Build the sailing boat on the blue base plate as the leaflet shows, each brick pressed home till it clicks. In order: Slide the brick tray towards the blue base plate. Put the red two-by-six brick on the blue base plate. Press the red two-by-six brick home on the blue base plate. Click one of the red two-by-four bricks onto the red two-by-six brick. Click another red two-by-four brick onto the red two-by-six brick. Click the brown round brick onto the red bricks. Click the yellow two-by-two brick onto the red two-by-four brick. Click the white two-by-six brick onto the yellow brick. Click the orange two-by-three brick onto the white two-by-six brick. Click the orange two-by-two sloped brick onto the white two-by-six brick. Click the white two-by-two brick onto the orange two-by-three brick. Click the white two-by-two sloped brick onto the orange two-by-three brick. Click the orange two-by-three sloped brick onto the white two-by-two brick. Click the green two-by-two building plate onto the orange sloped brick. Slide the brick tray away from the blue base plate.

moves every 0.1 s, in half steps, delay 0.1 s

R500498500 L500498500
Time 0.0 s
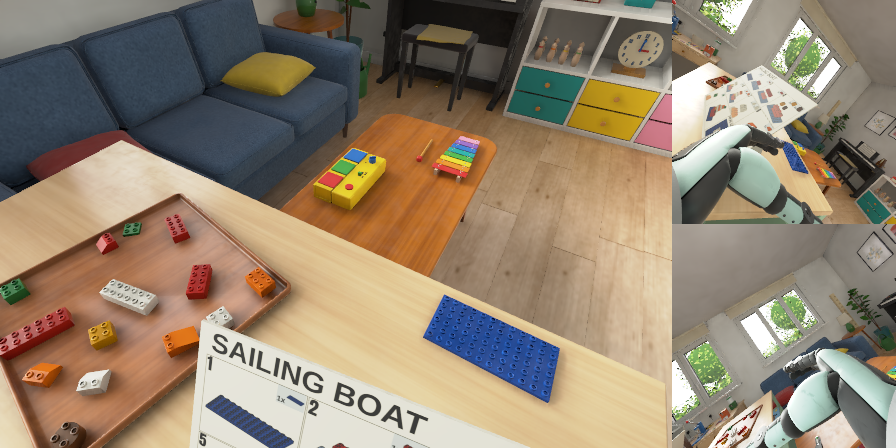C544 R674570328403502474474479594081t513490603i518589604m503590605e787565286 L586591213553516583585495447081t513510603i518411604m503411605e620551112

B500499502
B501495506
B502489512
B504484518
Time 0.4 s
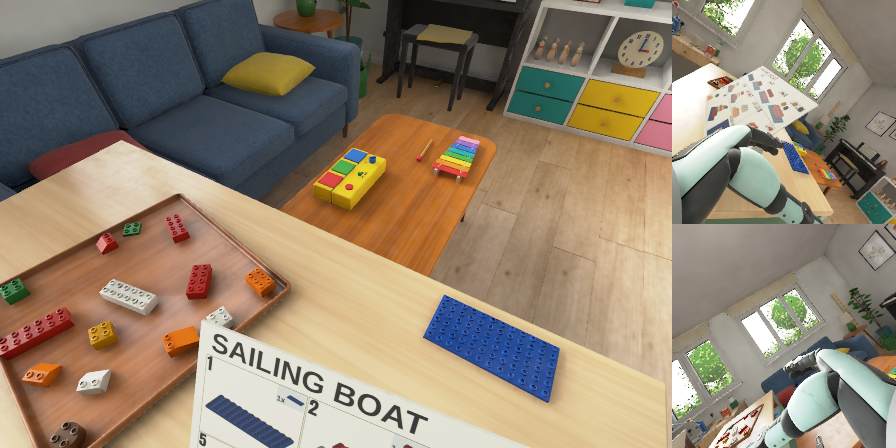C544 R673569328404502472473479594081t513490603i518589604m503590605e786565290 L587591212551515584586495449081t513510603i518411604m503411605e623551112

B505479523
B506474529
B507469535
B509465540
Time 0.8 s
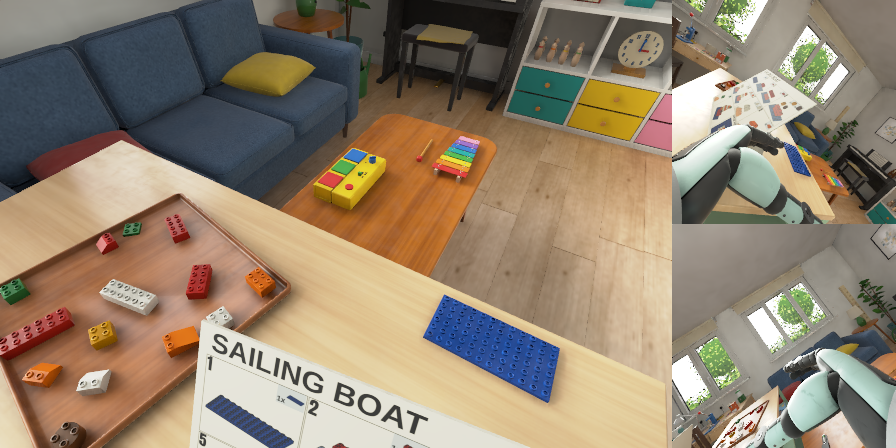C544 R668570337407502464464479591081t513490603i518589604m503590605e784564308 L592591213544515589590495456081t513510603i518411604m503411605e637551117

B510460546
B511456550
B512452555
B513449559
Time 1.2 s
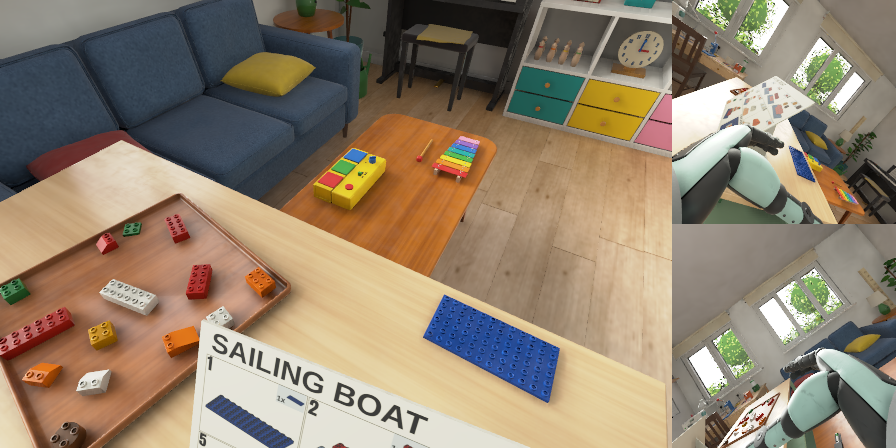C544 R656570348413502450451479585081t513490603i518589604m503590605e775565338 L601591215529515594596496471081t513510603i518411604m503411605e660551126

B515445563
B516442566
L498498504 B516439570
B517437572
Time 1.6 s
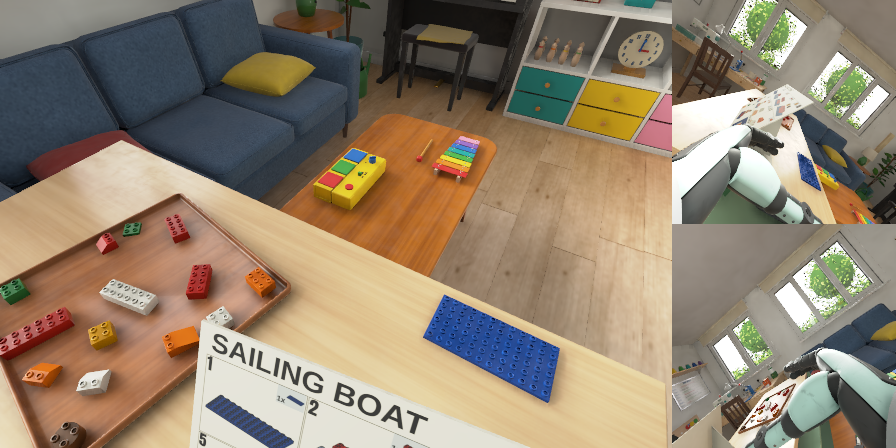C544 R639570362426502433434479573081t513490603i518589604m503590605e757565376 L612591219510516598600496491081t513510603i518411604m503411605e688551145

B518435575
B519434577
B519432578
B519431580
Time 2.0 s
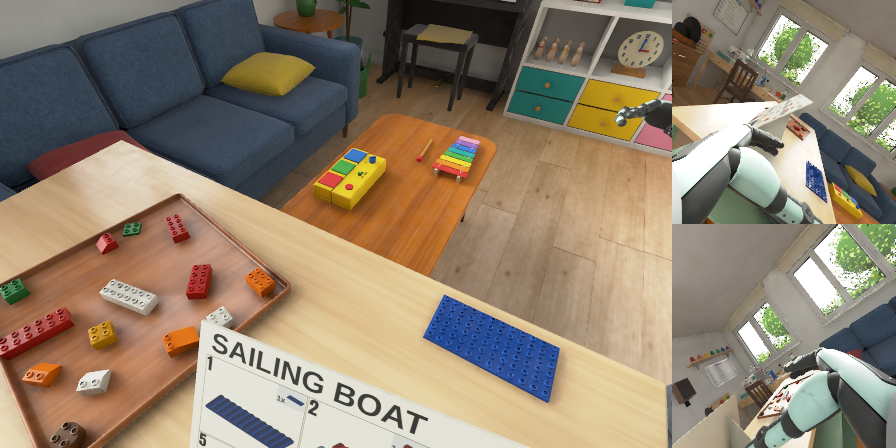C544 R612570373446502416417479552081t513490603i518589604m503590605e727565414 L624591228483516597598496518081t513510603i518411604m503411605e714551173

B520430581
B520431580
B519431580
B519431579
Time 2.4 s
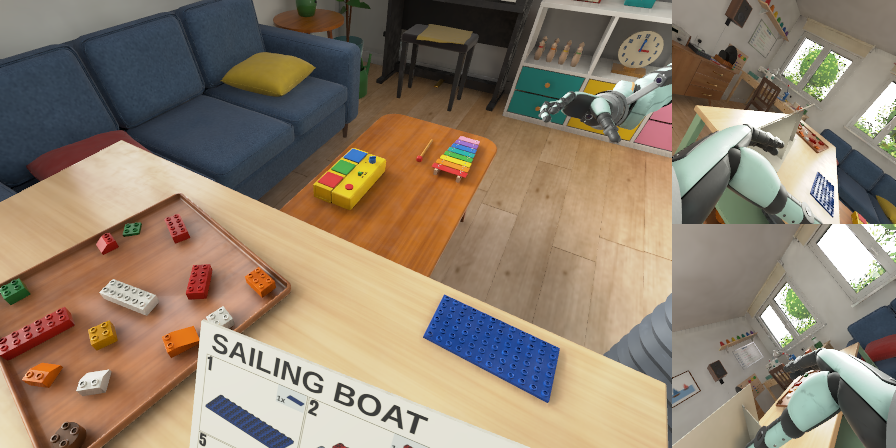C544 R589570377466501406408479533081t513490603i518589604m503590605e687565445 L632591238462516591592496539081t513510603i518411604m503411605e734551208

B519432578
B519434576
B518435575
B517437572
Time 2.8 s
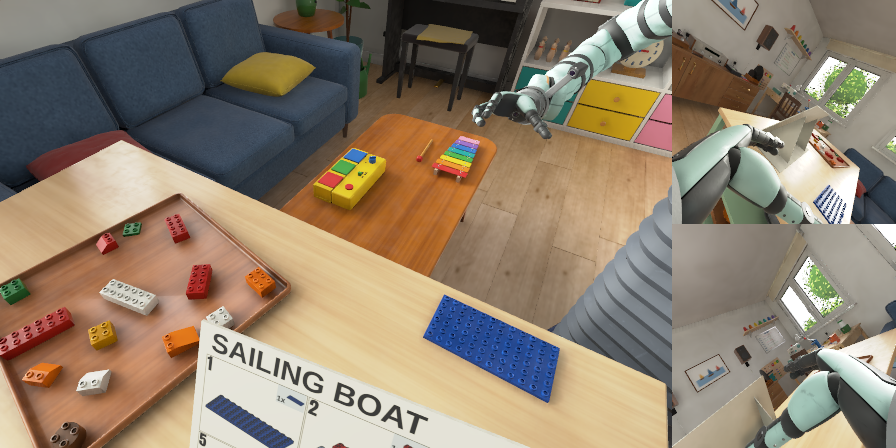C544 R563570375489501401403479510081t513490603i518589604m503590605e642565464 L638591251441516580580496560081t513510603i518411604m503411605e745551245

B517439569
B516442566
B514446563
B513449559
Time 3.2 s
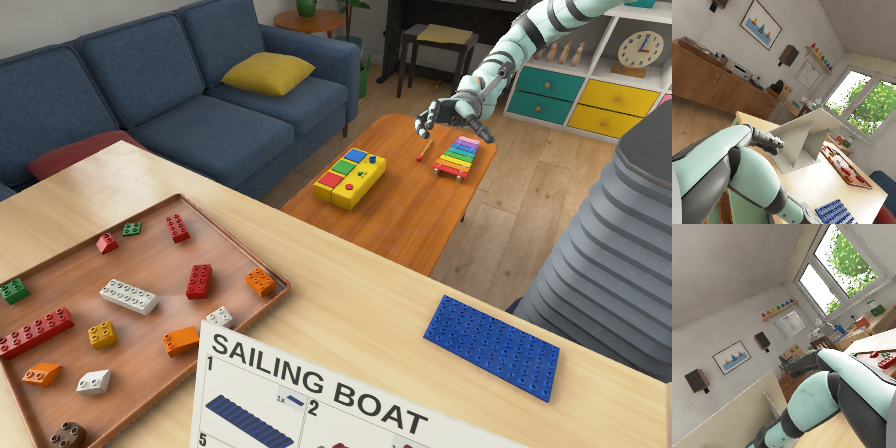C544 R539570367512501401403480488081t513490603i518589604m503590605e601565472 L641591264425516564564496577081t513510603i518411604m503411605e746551279

B513452555
B511456550
B510461545
R503496499 B509465540
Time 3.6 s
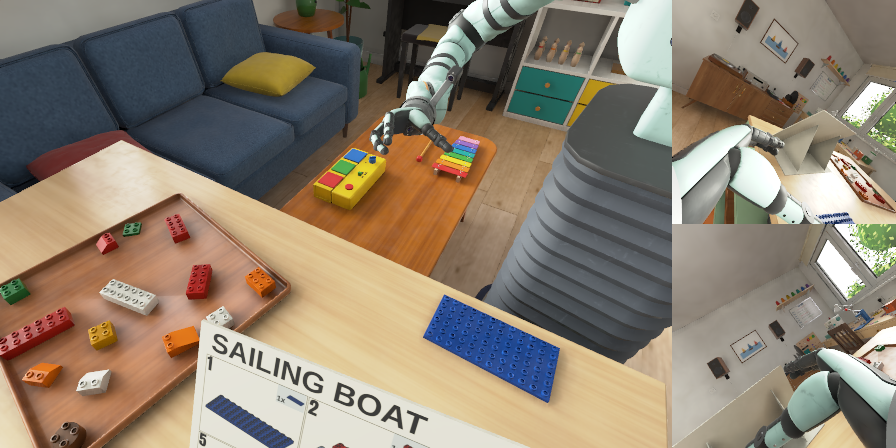C544 R525570359527501404406480473081t513490603i518589604m503590605e569565472 L641591272416516552552496585081t513510603i518411604m503411605e743551304

B507470535
B506474529
B505479523
B503485518
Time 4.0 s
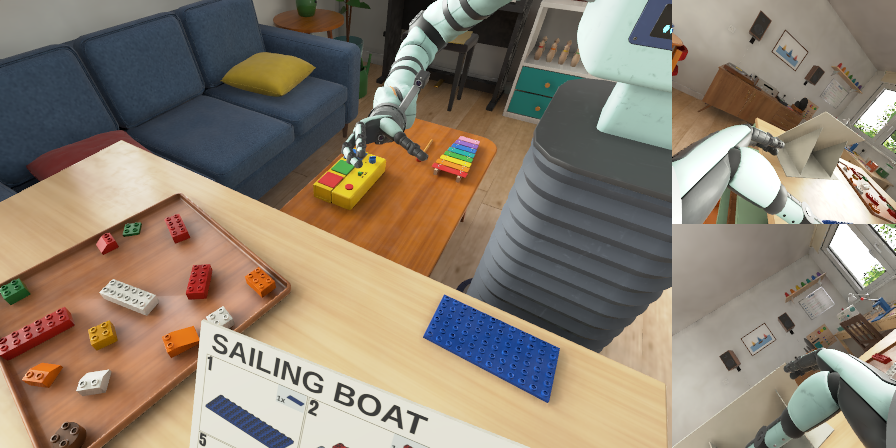C544 R517570354535501406408480465081t513490603i518589604m503590605e550564469 L640591277412516545544495589081t513510603i518411604m503411605e738551319

B502490512
B501495506
hold
hold
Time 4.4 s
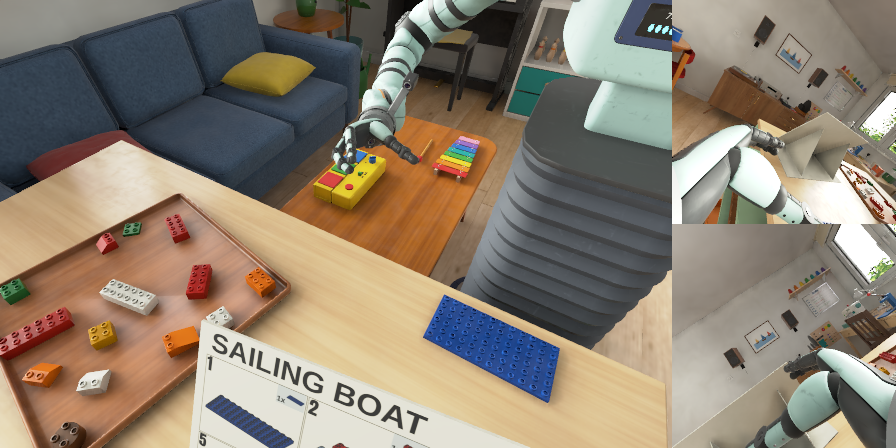C544 R516570352537501407409480464081t513490603i518589604m503590605e545564469 L641591277411516543543495590081t513510603i518411604m503411605e738551323

hold
hold
hold
hold
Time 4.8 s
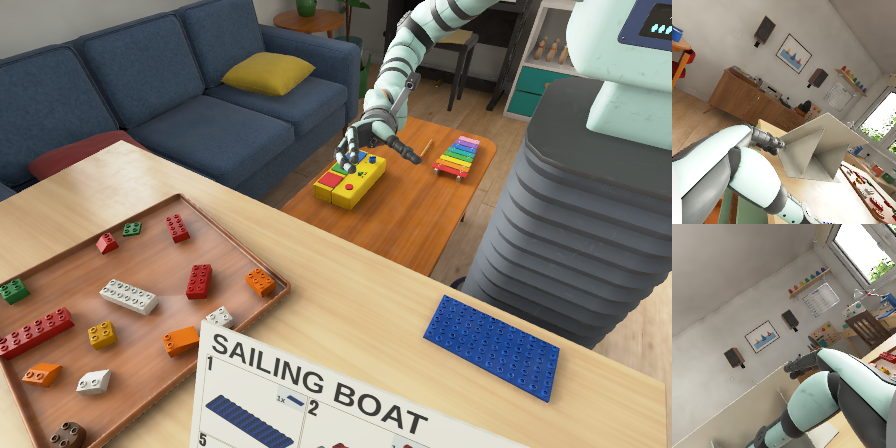C544 R517570352537502407409479464081t513490603i518589604m503590605e545564469 L641591277411516543543495590081t513510603i518411604m503411605e738551323

R487504499505502504500
R464520492515508511500
R431538488530516520500
R398554489545520527500
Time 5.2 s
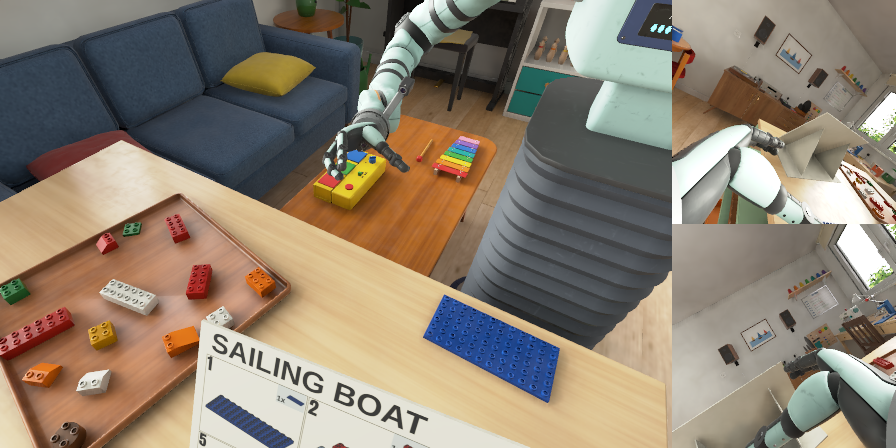C544 R505577350528521406409475467081t513490603i518589604m503590605e543566466 L641591277411516543543495590081t513510603i518411604m503411605e738551323

R370564496557522530500e466516458
R356568507566522530500e467520448
R357566521572514526500e465520440
R364556533573506518500e462520433
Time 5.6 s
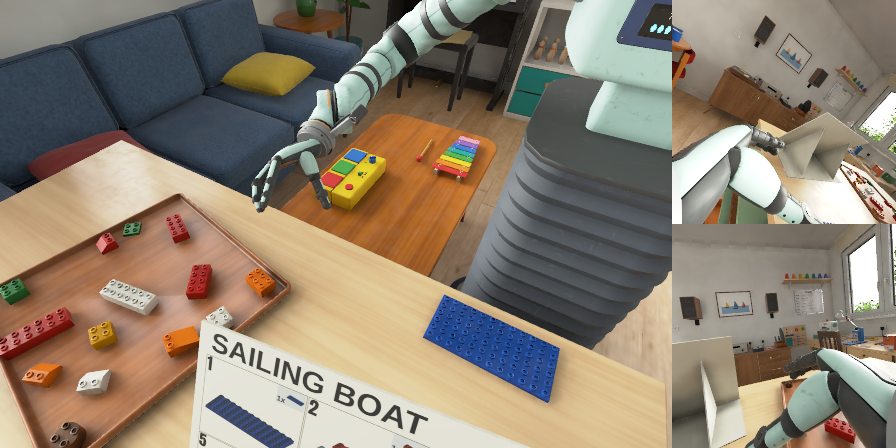C544 R477592352510562422411471466081t513490603i518589604m503590605e534568455 L641591277411516543543495590081t513510603i518411604m503411605e738551323

R388544539570496510500e461516430
R416530541562484504500e463508431
R443518538551474499500e463500435
R466508531540468494500e466496443
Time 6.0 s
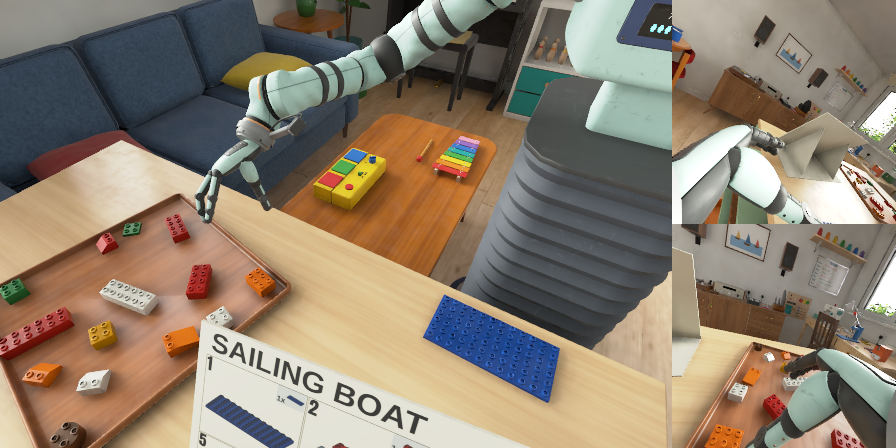C544 R457601362516591462419490443081t513490603i518589604m503590605e526570441 L641591277411516543543495590081t513510603i518411604m503411605e737551323

R484500521527466493500e471494452
R493494515518468495500e477492463
R500492511510478498500e485492476
R502492505503488499500e492496488
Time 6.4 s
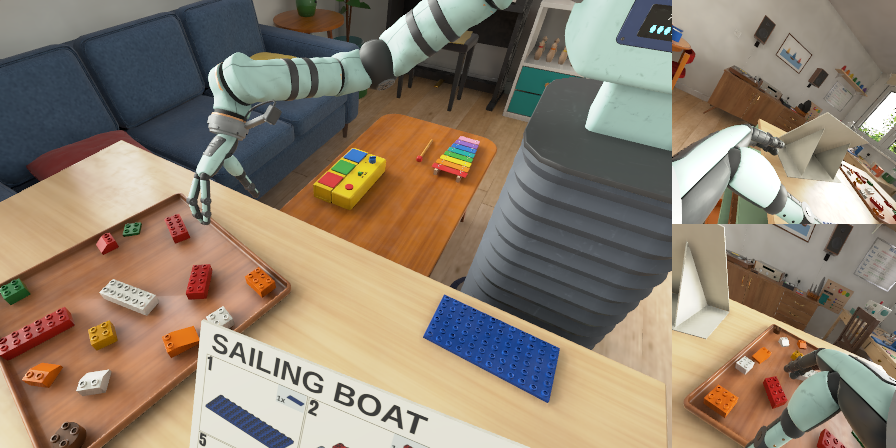C544 R455601366525594476432500427081t513490603i518589604m503590605e521568432 L641591277411516543543495590081t513510603i518411604m503411605e738551323

hold
hold
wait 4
R501496503
R501494503
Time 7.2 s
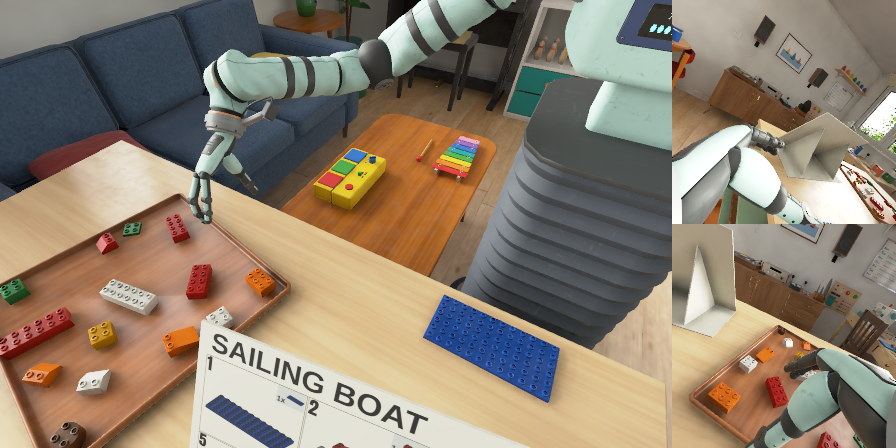C544 R456601366525594477433500426081t513490603i518589604m503590605e520568432 L641591277411516543543495590081t513510603i518411604m503411605e738551323

hold
hold
hold
R502506501e496500509 L502506501e500498491
R502522501502500501500e488504521 L502522501e500502480
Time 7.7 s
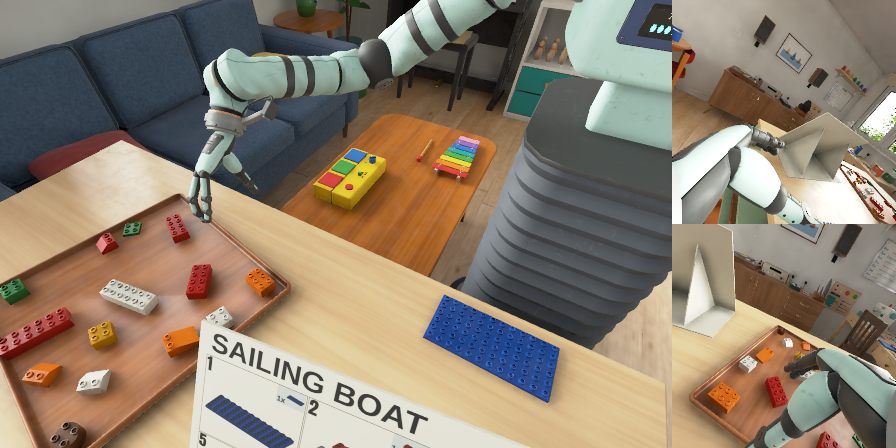C544 R456601366525594476433500426081t513490603i518589604m503590605e520568433 L641591277411516543543495590081t513510603i518411604m503411605e737551322

R501538503e485514524 L502536501e500512476
R502546501501500498500e486520522 L500546500e497522477
R500546500e487522518 L500548500e495526478
R501540503e490522517 L502542501e498522479
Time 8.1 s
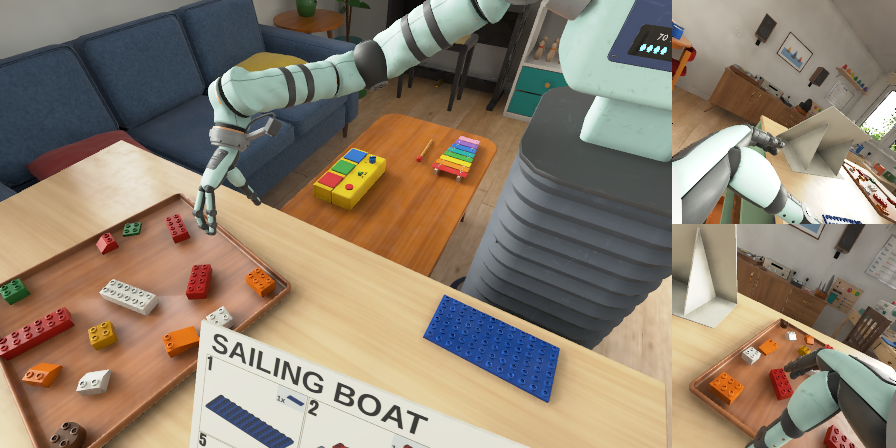C544 R456612366526594478433501426081t513490603i518589604m503590605e517572437 L641602277411516543543495590081t513510603i518411604m503411605e737556317

R501532503e490520517 L501534503e499520482
R501526503e487516518 L501526503e499516482
R502512501497500501500e486506520 L502512501e502504481
Re492494514 Le499494487
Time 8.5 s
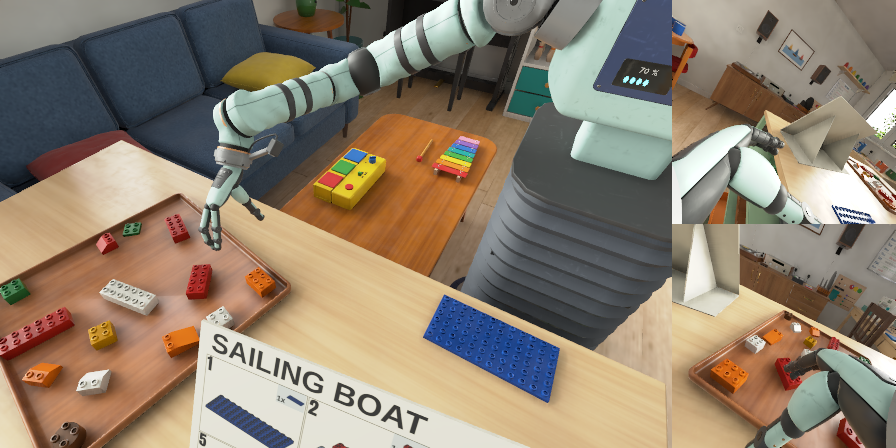C544 R456619366526594478433501426081t513490603i518589604m503590605e514575442 L641609277411516543543495590081t513510603i518411604m503411605e737559313

R502494501
hold
hold
hold
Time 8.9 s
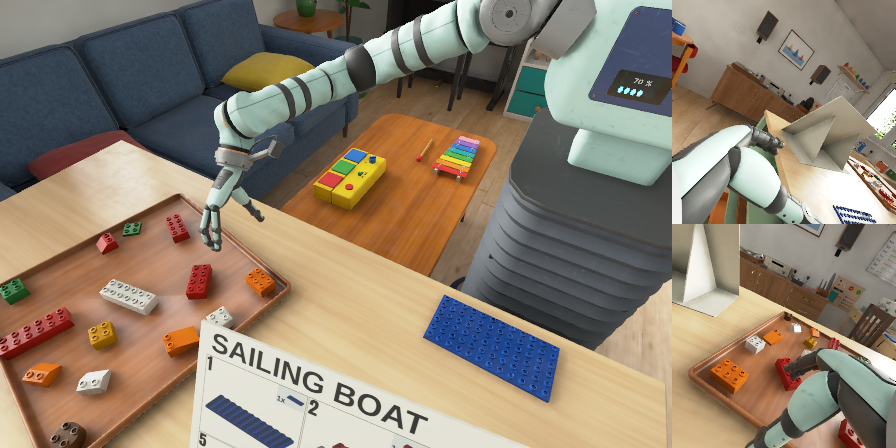C544 R456618366525594477433500426081t513490603i518589604m503590605e514574442 L641608277411516543543496590081t513510603i518411604m503411605e737558312

R501506503t500505501i500495501m500494500
R503512503502500501500t500511501i500489501m500489500
R505512504t500511501i500488501m500488500 L501498503
R506512505501500503500t500512500i500489500m500488500
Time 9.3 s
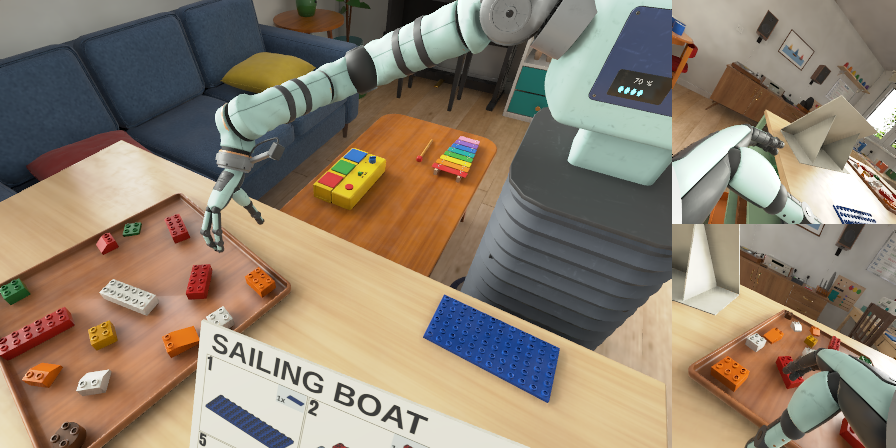C544 R456620366525594478433500426072t513497605i518581606m504582605e514575442 L641609277411516543543495590081t513510603i518411604m503411605e737558312

R505512504t500511500i500489500m500488500
R505512504501502503500t500512500i500489500m500488500
R505514504t500512500i500489500m500488500
R503514503502500501500t500511500i500490500m500490500
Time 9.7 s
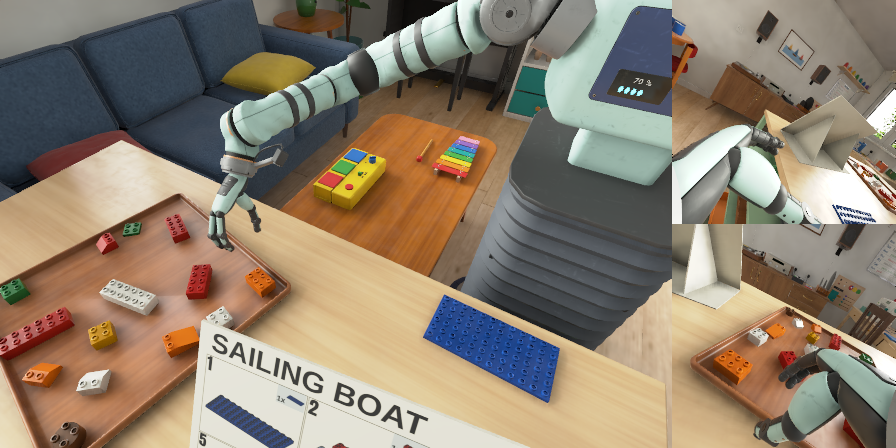C544 R457623367523595478432500427044t513510605i518567606m504567605e516577443 L641609277411516543543495590081t513510603i518411604m503411605e737558312

R503512503t500505500i500494500m500495500
R503512503501500503500t500503500i500496500m500496500
R502512501i500497500m500499500
R502512501501500503500t500509498i500493498m500496499
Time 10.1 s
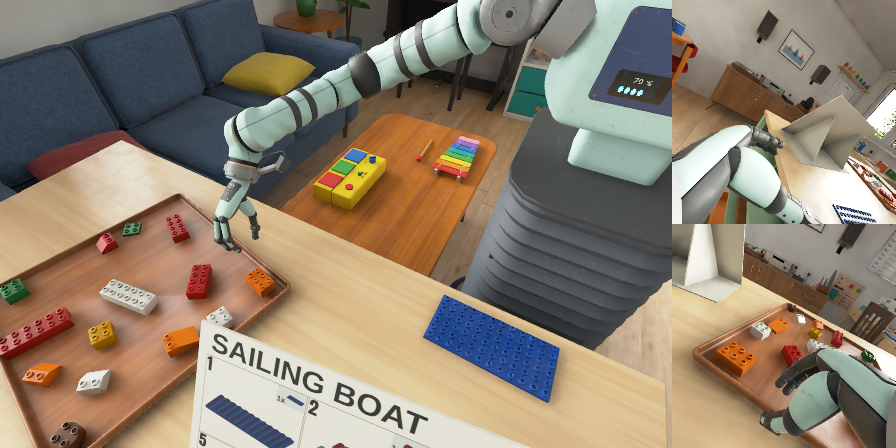C544 R457627367522595479432500427029t513518605i518559606m504559605e517578442 L641609277411516543543495590081t513510603i518411604m503411605e737558312

R502514501504500502500t500502500i500499500m500499500
R502514501i500502500
R502512501501502503500
R502510501m500501500
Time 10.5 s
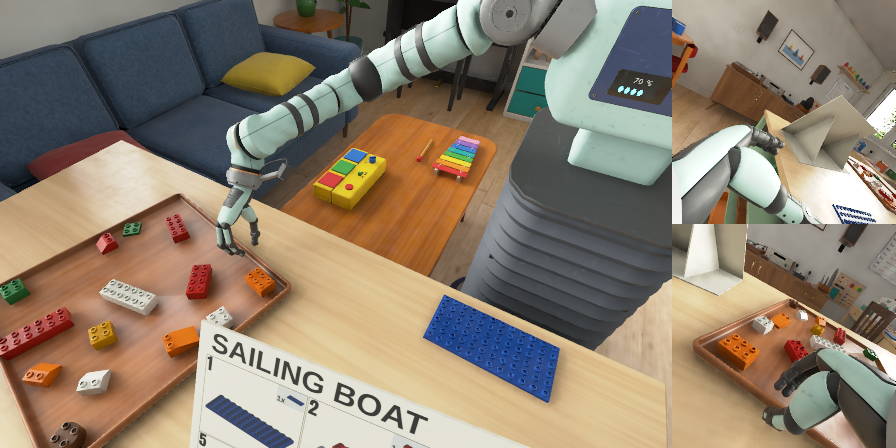C544 R457631367521596481432500427024t513521604i518557605m504558605e517579441 L641609277411516543543495590081t513510603i518411604m503411605e737558312

R502504501
R501502503
Rt500504500i500497500m500498500
Rt500506500i500495500m500496501
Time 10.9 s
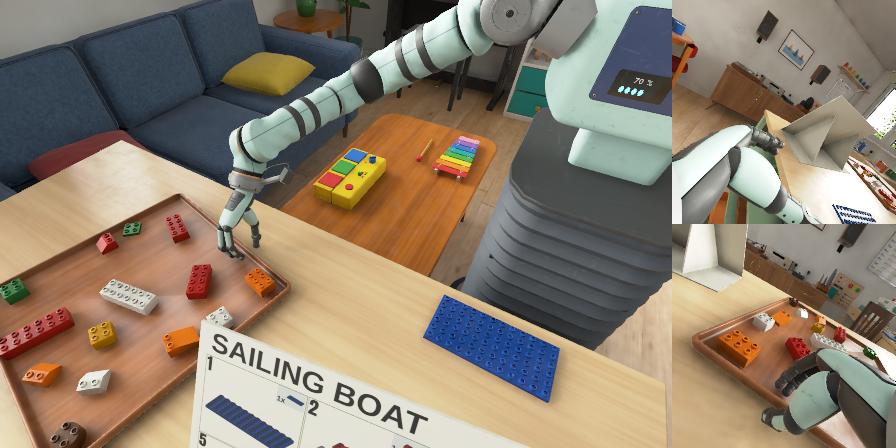C544 R457632367520596480432499427026t513520605i518559605m504558605e518580441 L641609277411516543543495590081t513510603i518411604m503411605e737558312

hold
Rt500505500i500495500m500496500
Rt500505500i500495500m500495500
Rt500505500i500495500m500495500
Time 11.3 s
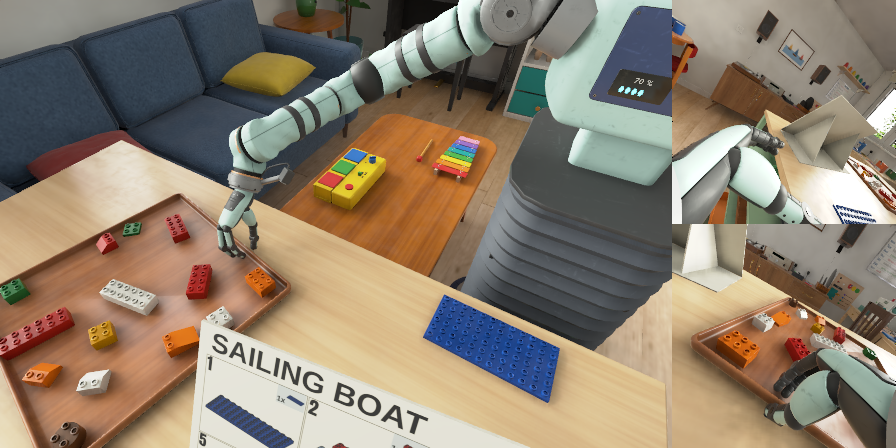C544 R457632367520596480432499427013t513527605i518552605m504554605e518580441 L641609277411516543543495590081t513510603i518411604m503411605e737558312

Rt500505500i500495500m500496500
Rt500505500i500495500m500496500
Rt500502500i500495500m499496500
Rt500500499i500494500m499496501
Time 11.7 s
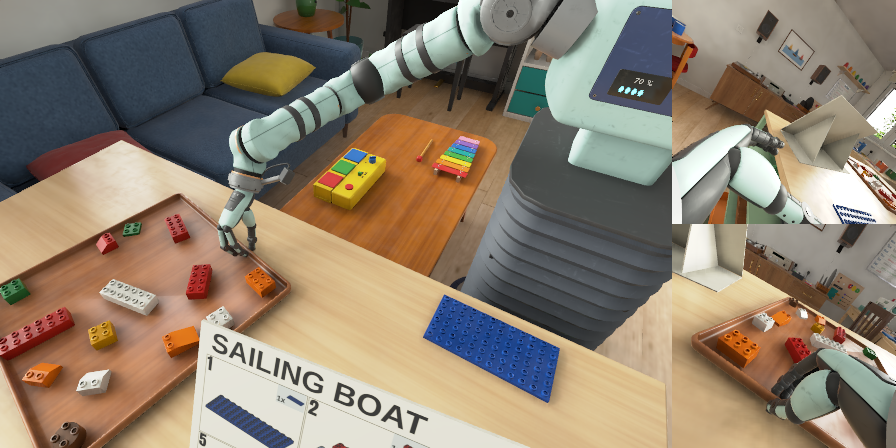C544 R457632367520596480432499427005t513531605i518547606m504550605e518580441 L641609277411516543543495590081t513510603i518411604m503411605e737558312

Ri500499499m500496500
Rm500496500
Rm500495500
Rt500506498i499493498m500499499
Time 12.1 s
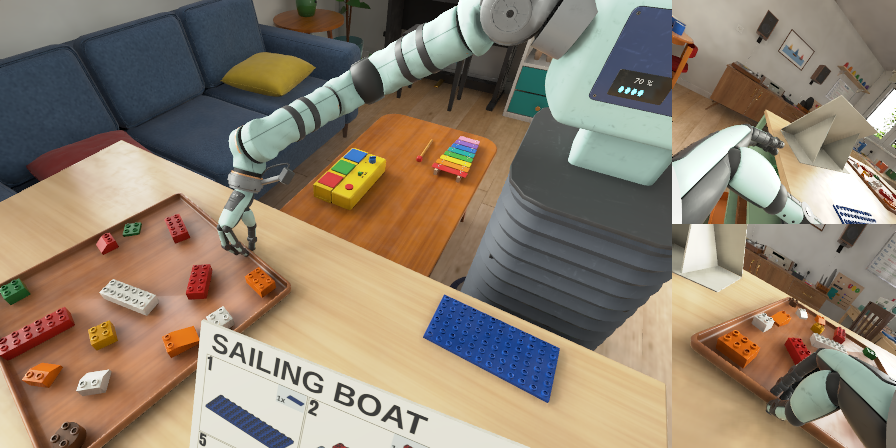C544 R457631367520596480432499427004t513530604i518547605m503546605e517580441 L641609277411516543543495590081t513510603i518411604m503411605e737558312

Rt502517494i499486496m500497498
Rt503527488i498480492m501493496
R503500503t503527487i498479490m501491496
R514500508i497479489
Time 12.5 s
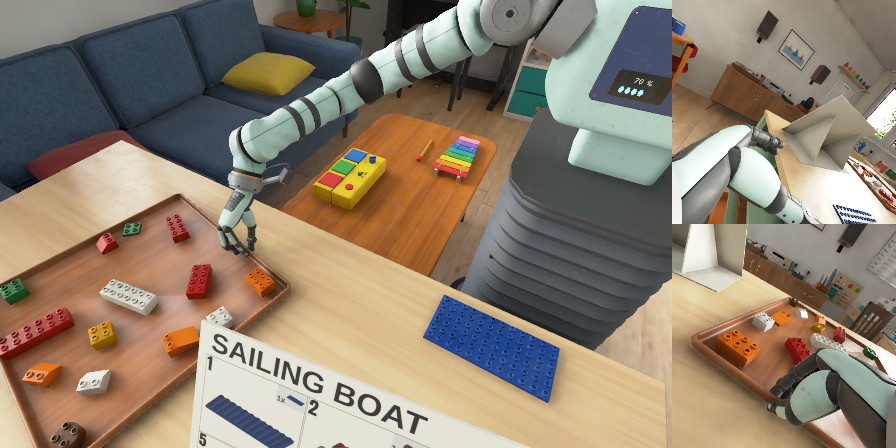C544 R457632367520596480431499427000t513532604i519545606m504546604e518580441 L641609277411516543543495590081t513510603i518411604m503411605e737558312

R528500515
R539500524
R550500529
R554500531
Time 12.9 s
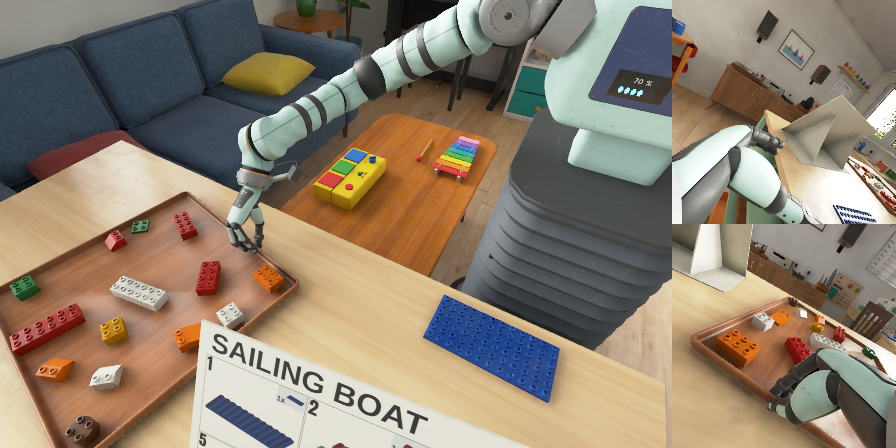C544 R463632371520596480431499427000t513532604i518545606m504546605e522579449 L641609277411516543543495590081t513510603i518411604m503411605e737558312

R554500531
R555500529
R555500529e537500539
R554500531e540500538
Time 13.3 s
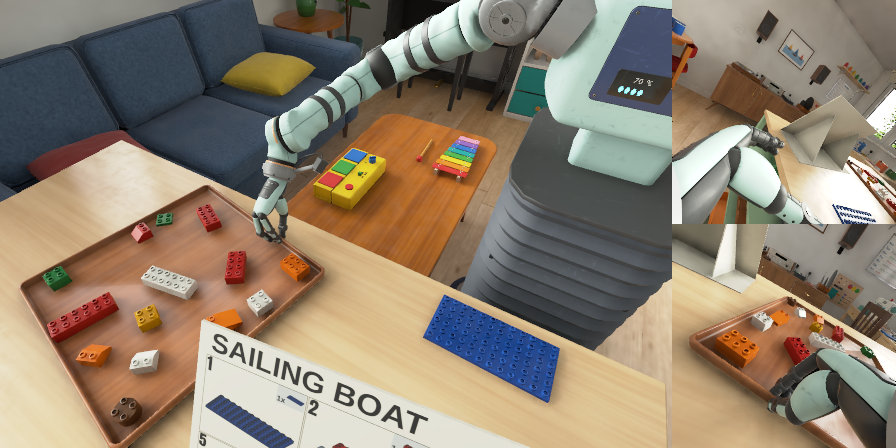C544 R474632377520596480431499427000t513532604i518544606m504546605e530578459 L641609277411516543543495590081t513510603i518411604m503411605e737558312

R554500531e540496538
R556500532e541494536
R554500531
R554500531
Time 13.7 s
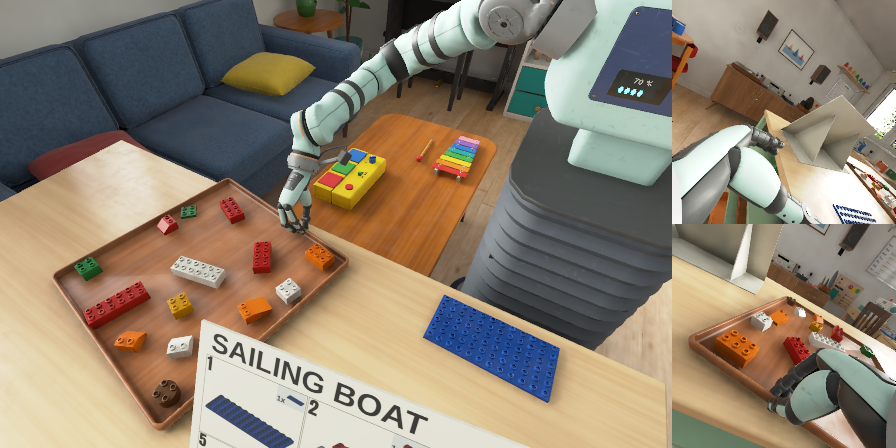C544 R486632383520596480431499427000t513532604i518544606m504546605e539577467 L641609277411516543543495590081t513510603i518411604m503411605e737558312

R554500531
R555500529t504527486
R555500529
R550500529
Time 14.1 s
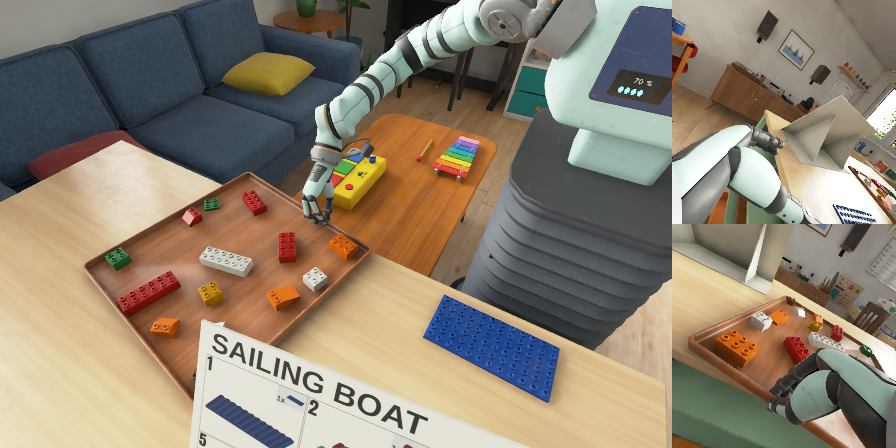C544 R497632390520596480431499427000t513532604i518544606m504546605e549575474 L641609277411516543543495590081t513510603i518411604m503411605e737558312

R543500526
R533500519
R525500513t503520491i498484493m500493497e525498509
R514500508t501507498i499494498m500498499e514502502
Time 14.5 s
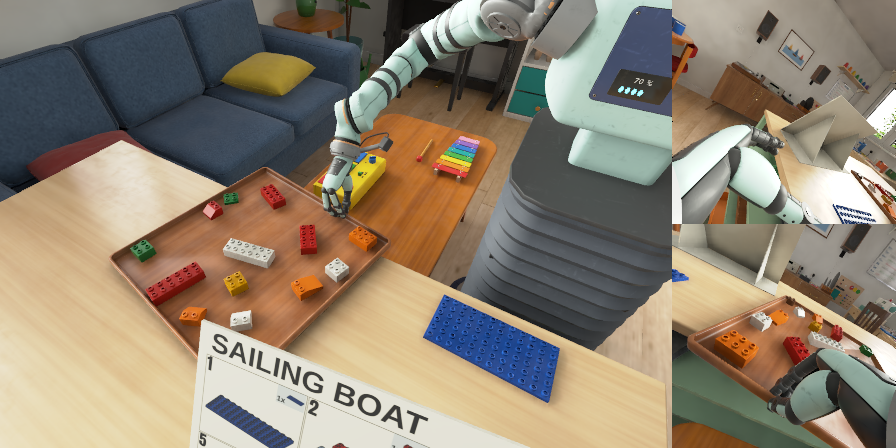C544 R505632394520596480431499427000t513532604i518544606m505546605e556573477 L641609277411516543543495590081t513510603i518411604m503411605e737558312

Rt500499500i501500500m500501500
Ri501501500m500501500
Rt500498500i500501500m500502500
Rt500498500i500502499m500502500
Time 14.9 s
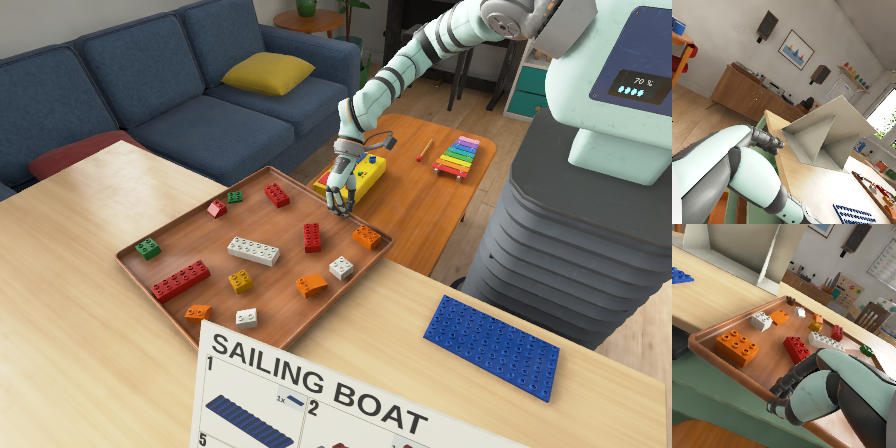C544 R506632395520596480431499427004t513531604i519547607m505547605e556573477 L641609277411516543543495590081t513510603i518411604m503411605e737558312

Rt500494500i500508500m500506500
Rt500489500i500515498m500512500
Rt500487500i499515499m499516500
Ri499509499m499518500
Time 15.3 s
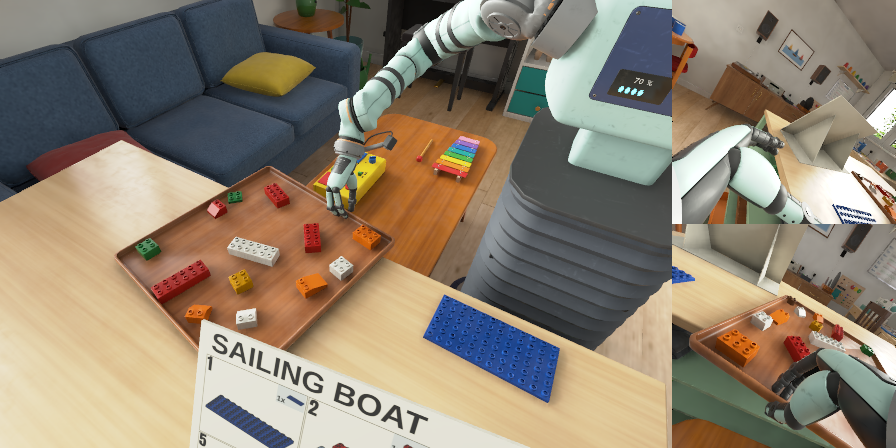C544 R506632395520596480432500427020t513523604i519557605m505555604e556573477 L641609277411516543543495590081t513510603i518411604m503411605e737558312

Rt500495500m498515500
Rm498511500
hold
Ri500499500m499502501
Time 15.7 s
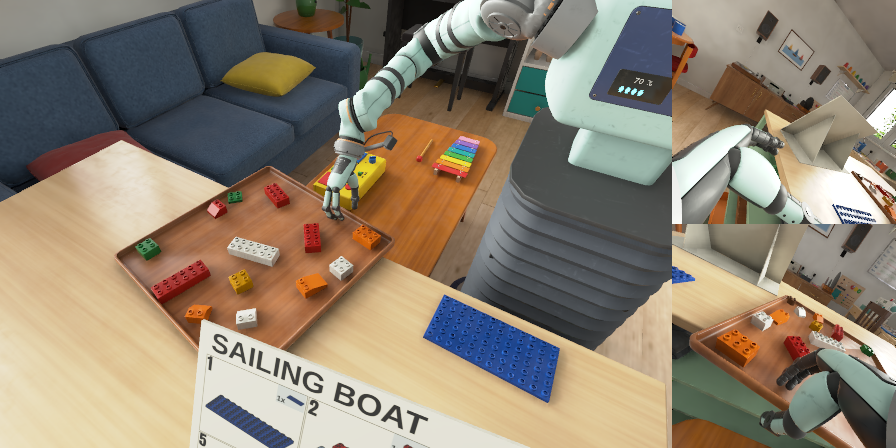C544 R506632395520596480432499427038t513516604i518563605m503571604e556573477 L641609277411516543543495590081t513510603i518411604m503411605e737558312

Rm500499501
Rm500497502
Rm500496501
R500498500t500495500i500505500m501501501
R495480498m501501501
R486460492500502500500m501501501
R467452481500516500500m500498500
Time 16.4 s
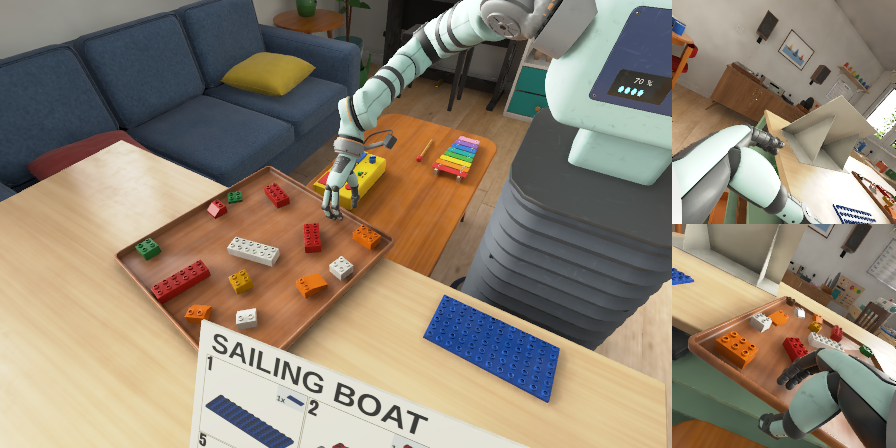C544 R505629395520596480431499427044t513512604i518566605m503571606e554572478 L641609277411516543543495590081t513510603i518411604m503411605e737558312

R449454468502532501500m500497499
R433462459502546501500
R422472454502554501500e458562437
R417482450502556501500e452566421
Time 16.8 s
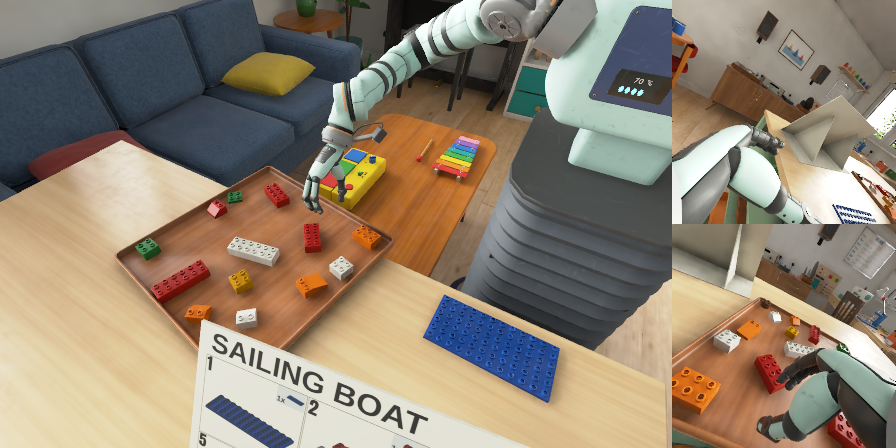C544 R490619385513596476412500453044t513511604i518567605m503568605e546580469 L641609277411516543543495590081t513510603i518411604m503411605e737558312

R416488447502558501500e449560409
R416490449504558502500e447554399
R417492450504558502500
R418494448503558503500
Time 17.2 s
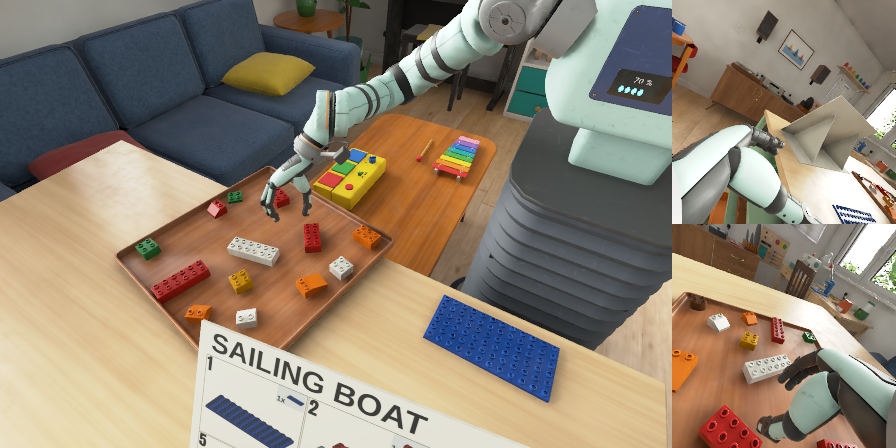C544 R473618375504597475401501490044t513511604i518567605m503568605e534592447 L641609277411516543543495590081t513510603i518411604m503411605e737558312

R416494447504558502500
R416494447504556502500
R418494448504556502500
R419498446502556501500
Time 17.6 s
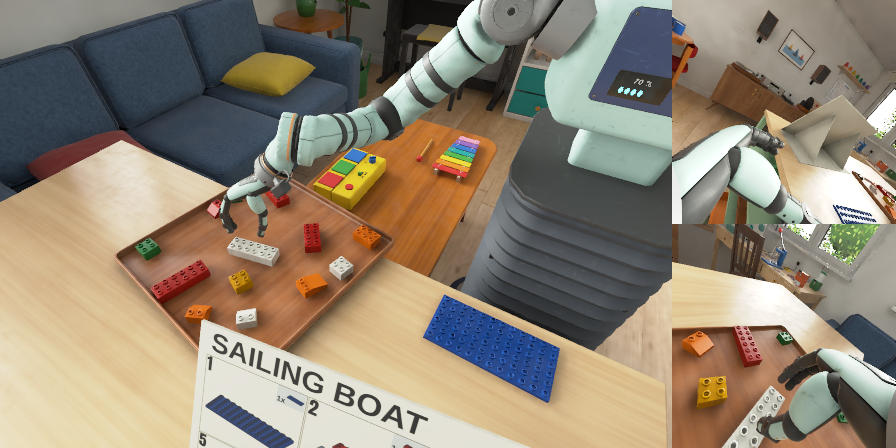C544 R454617363493597477406501533044t513511604i518567605m503568605e524595418 L641609277411516543543495590081t513510603i518411604m503411605e737558312

R421500447502556501500
R429504453504552502500e456442384
R439510459502542501500
R452516470502526501500
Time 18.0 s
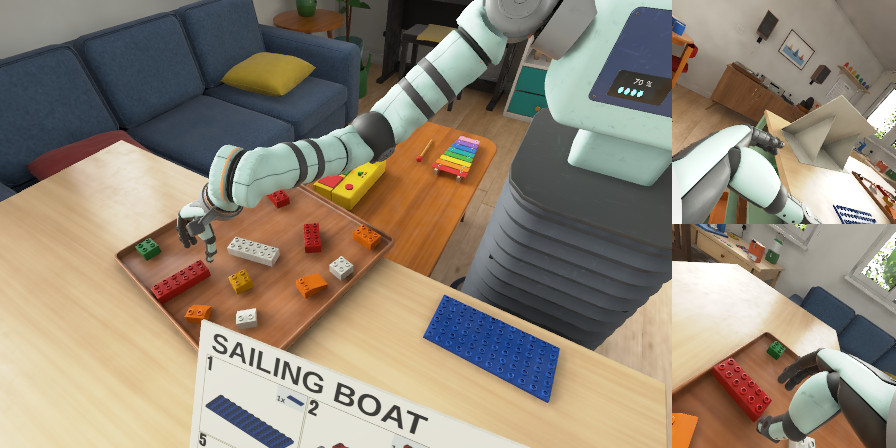C544 R435619351485598484429501571044t513511604i518567605m503568605e515583392 L641609277411516543543495590081t513510603i518411604m503411605e737558312

R467522481502510501500
R484516493499502502500
R496504498
hold
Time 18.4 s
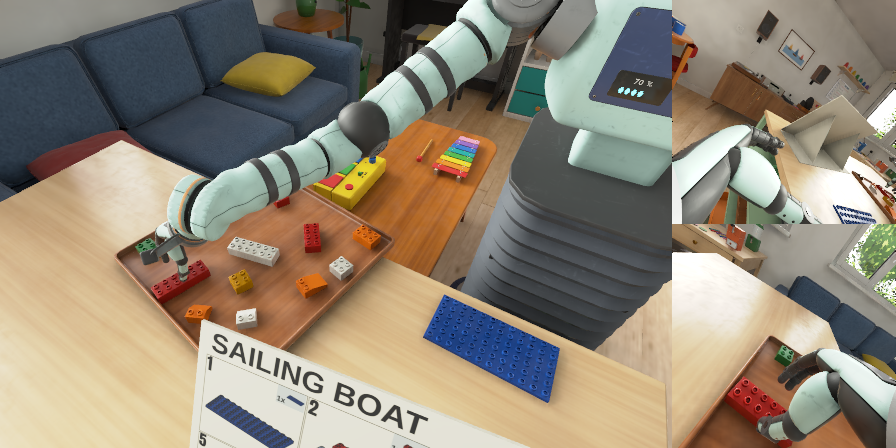C544 R431622348484598485433500574044t513511604i518567605m503568605e512576385 L641609277411516543543495590081t513510603i518411604m503411605e737558312

hold
R502512501
R502526501
R502528501
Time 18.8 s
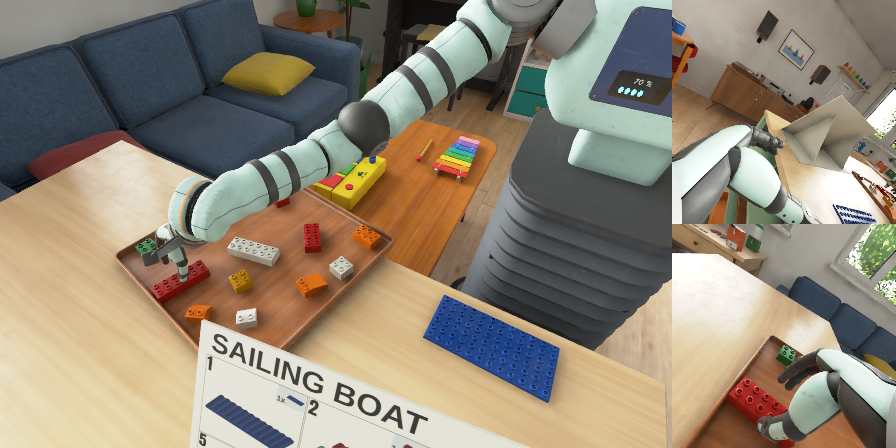C544 R431625348484598485433500574044t513511604i518567605m503568605e512576384 L641609277411516543543495590081t513510603i518411604m503411605e737558312

R501526503t500503500i500498500m500498500
R501520503499500502500t500508500i500492500m500492500
R501512503t500512500i500488500m500488500
Rt500511500i500489500m500488500
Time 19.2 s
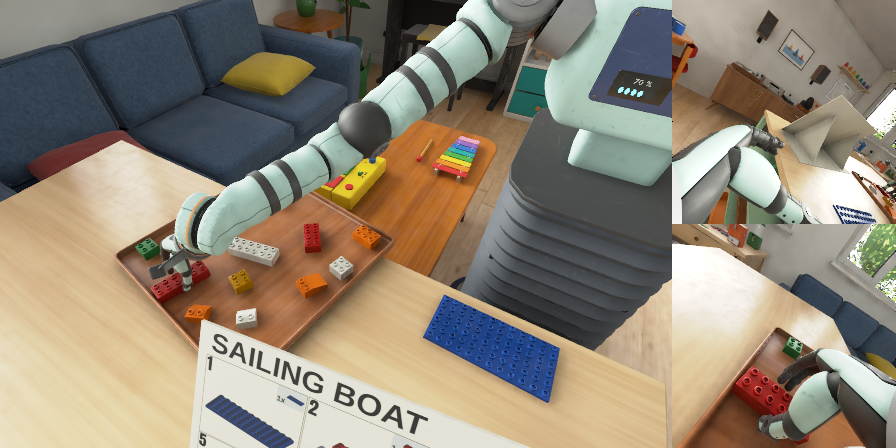C544 R431630348483597485433500574031t513517604i518560605m503561605e512576383 L641609277411516543543495590081t513510603i518411604m503411605e737558312

R502498501t500503500i500499500m500500499
Rt501514497i500494498m500499499
Rt502525491i499487495m500495497
R501498503t503527489i499483494m500492497
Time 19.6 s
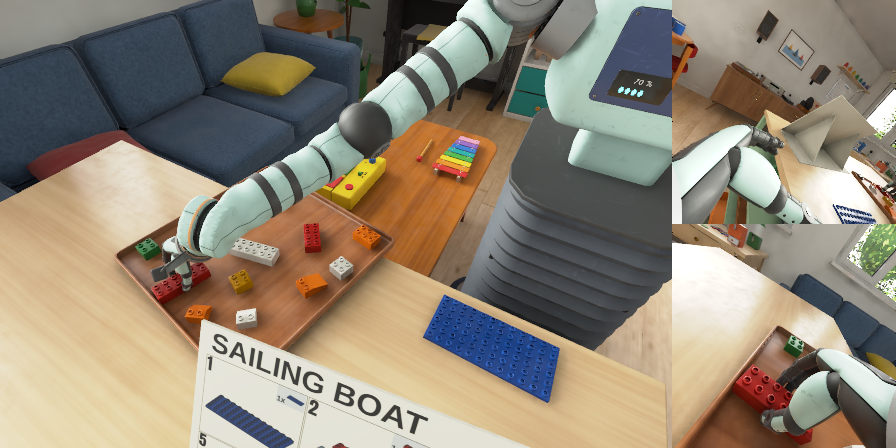C544 R431631348483597485433500574028t513520605i518559605m503560605e512576383 L641609277411516543543495590081t513510603i518411604m503411605e737558312

Rt503528490i499480494m500489497
R501490503t503527490
R501480503m501489497
R501470503
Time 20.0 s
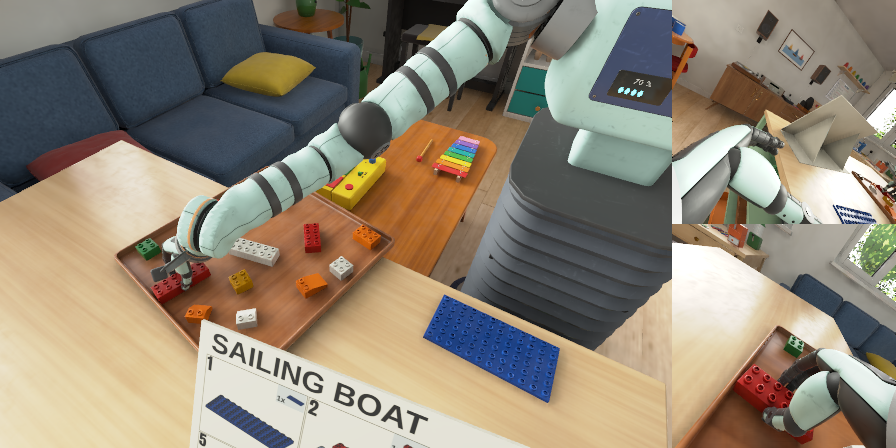C544 R431629348483597485433500574026t513521604i517559605m503559605e512576384 L641609277411516543543495590081t513510603i518411604m503411605e737558312

R503462503
R504458502
R502462501
R501478503
